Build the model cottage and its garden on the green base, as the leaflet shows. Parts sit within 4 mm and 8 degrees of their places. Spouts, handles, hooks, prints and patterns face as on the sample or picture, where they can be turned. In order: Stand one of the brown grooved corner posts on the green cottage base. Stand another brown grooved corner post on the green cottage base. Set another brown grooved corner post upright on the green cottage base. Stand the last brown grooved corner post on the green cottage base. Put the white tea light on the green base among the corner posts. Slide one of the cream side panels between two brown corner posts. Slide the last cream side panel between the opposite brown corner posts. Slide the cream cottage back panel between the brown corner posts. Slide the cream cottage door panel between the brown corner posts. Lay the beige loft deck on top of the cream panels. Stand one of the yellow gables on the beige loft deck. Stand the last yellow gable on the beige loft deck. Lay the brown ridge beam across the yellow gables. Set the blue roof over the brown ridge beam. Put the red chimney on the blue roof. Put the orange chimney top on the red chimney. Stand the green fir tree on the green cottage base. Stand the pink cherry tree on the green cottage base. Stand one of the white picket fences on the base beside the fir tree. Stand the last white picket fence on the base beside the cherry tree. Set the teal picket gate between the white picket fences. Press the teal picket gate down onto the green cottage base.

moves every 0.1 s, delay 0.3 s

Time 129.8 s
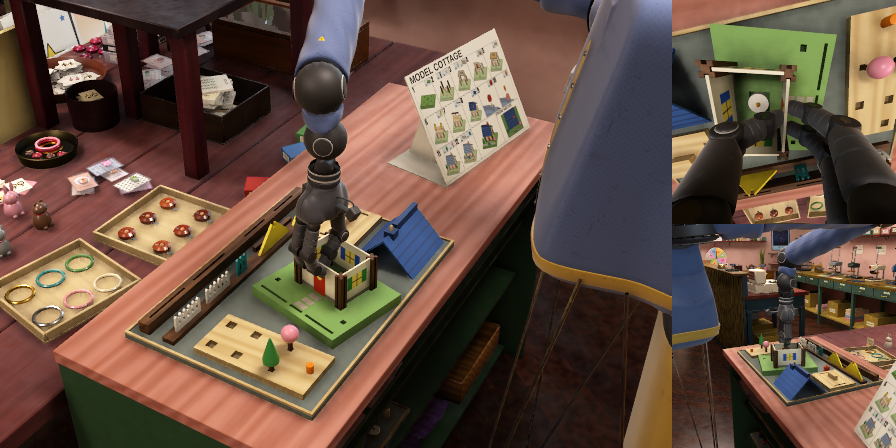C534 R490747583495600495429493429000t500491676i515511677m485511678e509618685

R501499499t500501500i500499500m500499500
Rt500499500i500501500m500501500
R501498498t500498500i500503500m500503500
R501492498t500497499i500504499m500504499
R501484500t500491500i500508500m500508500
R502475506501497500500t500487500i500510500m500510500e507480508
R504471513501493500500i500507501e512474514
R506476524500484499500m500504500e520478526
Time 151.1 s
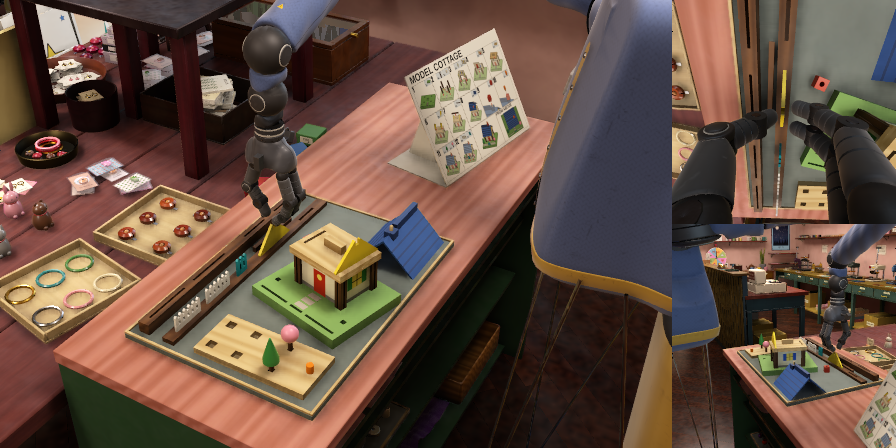C534 R464748629499600499586500450016t500480676i515518678m485519678e524611705

R501514499501499500500t500507497i500495498m500495498
R501513499t500499500i500500501m500499500
R501511499t500504499i500497499m500496499
R501508499t500497502i500502501m500502501
R501505499t500496502e498503498
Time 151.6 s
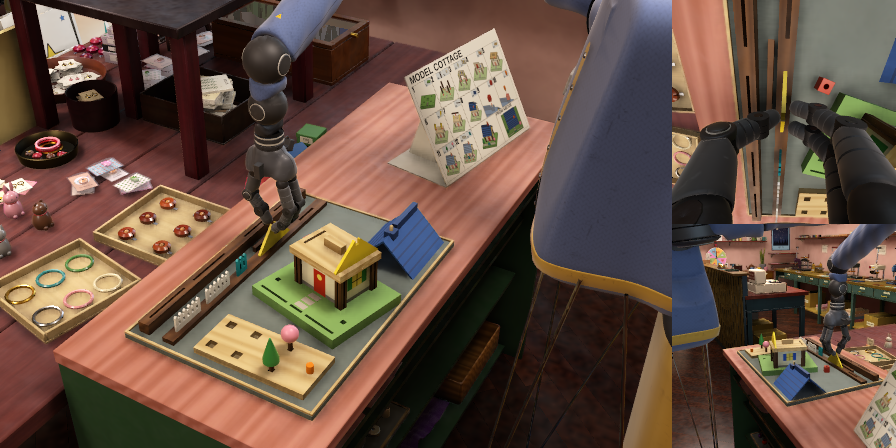C534 R464754629500600500587500451007t500485675i515515677m485515677e523615704

Rt500496502i500502501
Rm500502501
hold
hold
Rt500505500i500497500m500496500
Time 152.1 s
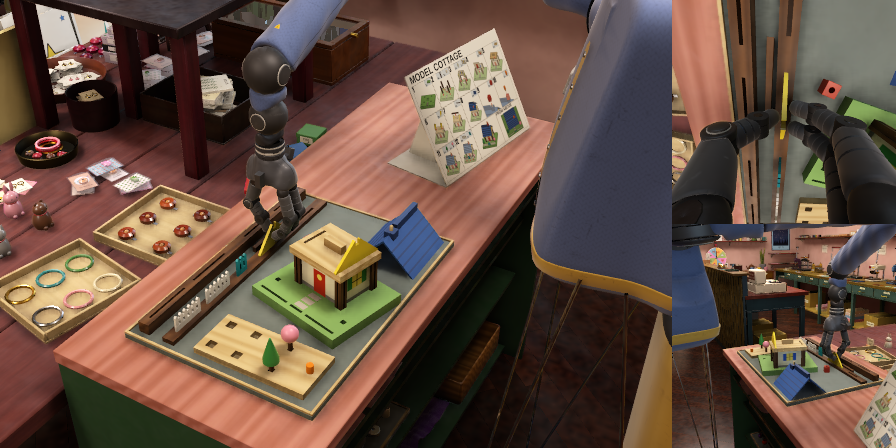C534 R464758629499600500587500450012t500482677i515517678m485516677e522616703

Ri500496500m500495500
Rt500506500i500496500m500495500
Rt500505500i500496500m500495500
Rt500501500i500495500m500495500
Rt500504498i500498499m500497499
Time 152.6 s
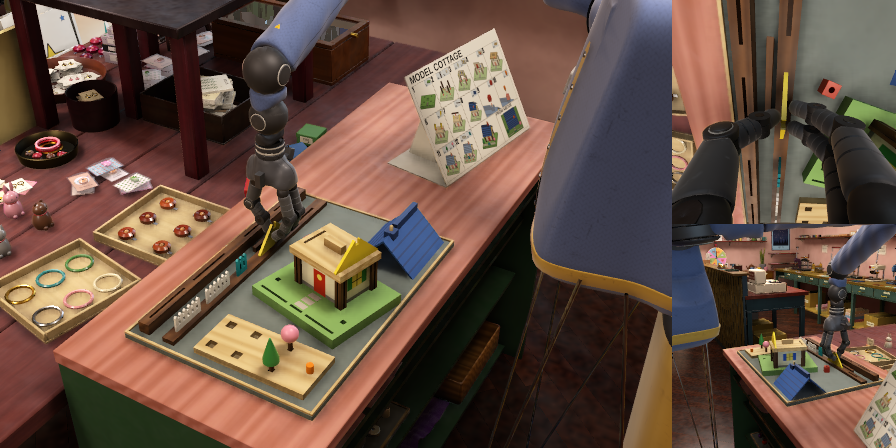C534 R464758629499600500587500450006t500486677i515514678m485514678e522616703

Rt500510495i500494497m500493496
Rt500517491i500490495m500489494
R501498499t500518491i500488495m500487494
R501493498t500517492
R501487497500501500500
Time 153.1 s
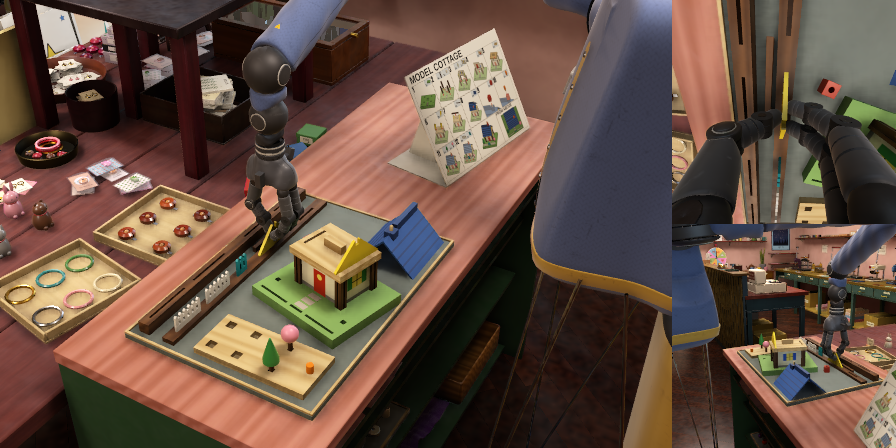C534 R464758629499600500587500450001t500488676i515512678m485511678e522616703

R506480492500502500500
R512474485500503499500
R517470476500505499500
R521469470499508498500
R526467466499509498500e497484492
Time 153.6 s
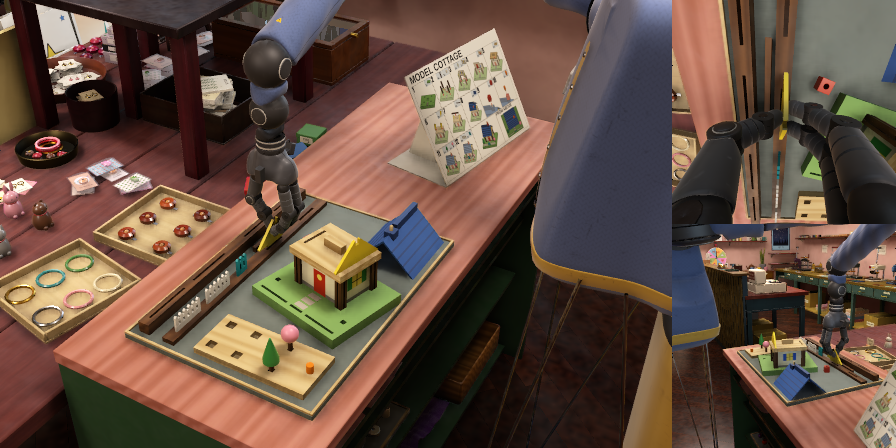C534 R466752627500600499586500449000t500489676i515512677m485511678e523612704

R527465464499510498500
R525468466499509498500
R522473470499507497500
R519482475499505498500
R515491480499504499500
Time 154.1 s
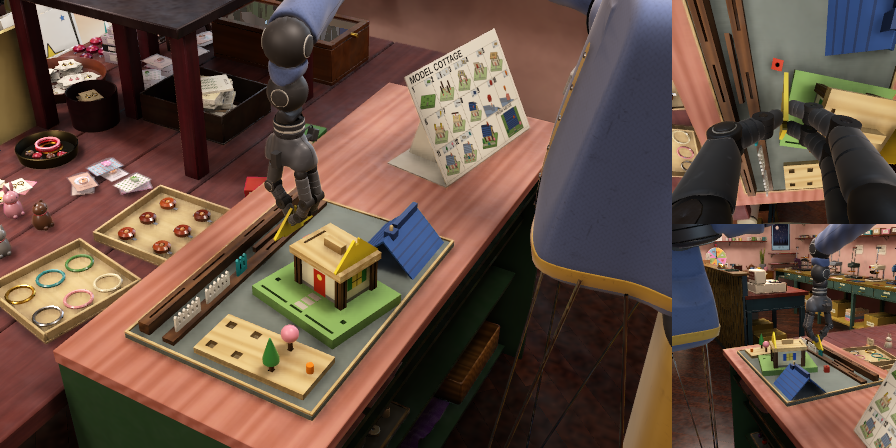C534 R479735610502600498577497436000t500489676i515512677m485511678e522604700

R510500486
R505505493
R502504497500500499500
hold
hold
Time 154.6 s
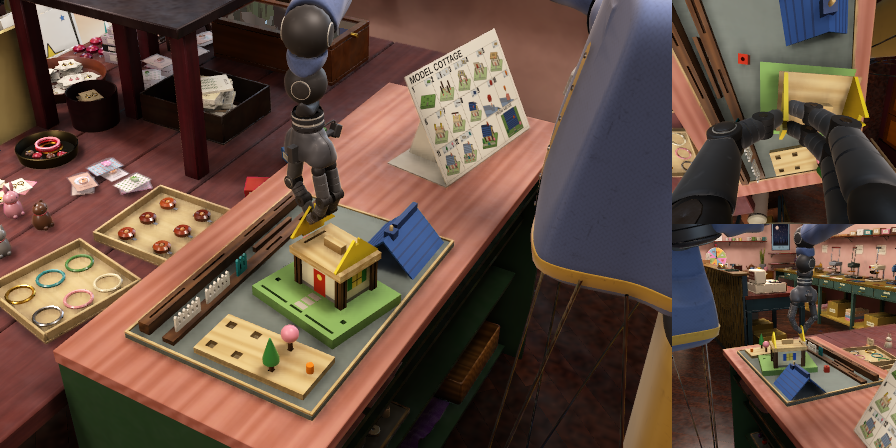C534 R487729600503600496572495431000t500489676i515512677m485511678e519603697

R501499498
R500501499
R500503500499499499500
R500504500
R500505499e500503501
R500505498
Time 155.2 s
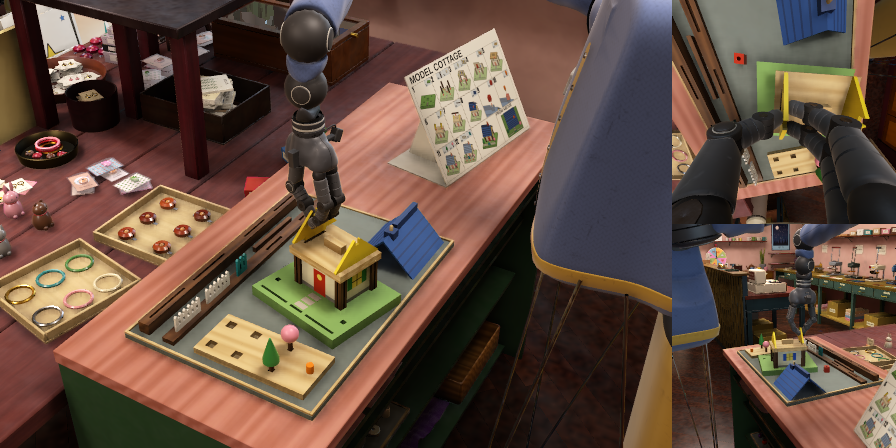C534 R487731600504600496572494431000t500489676i515512677m485511678e519604697

R501504498
R501504499
R501504499
R501503499
R500499499
